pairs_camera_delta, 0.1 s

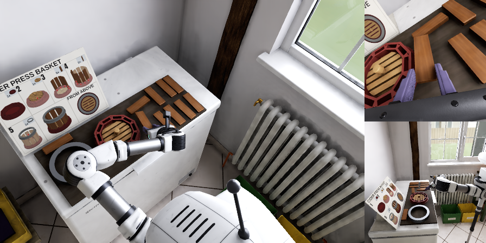R -140 29 1305, -54 -20 82, 84 -22 49, 37. Base. Camera 1167, 11 -57 -82

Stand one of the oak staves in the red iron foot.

position x=-23 y=-23 z=-40 rotation rx=-18.8 ry=-2.8 rz=+10.5 grip=-11 | base forward=+0 left=+0 turn_left=+0.0
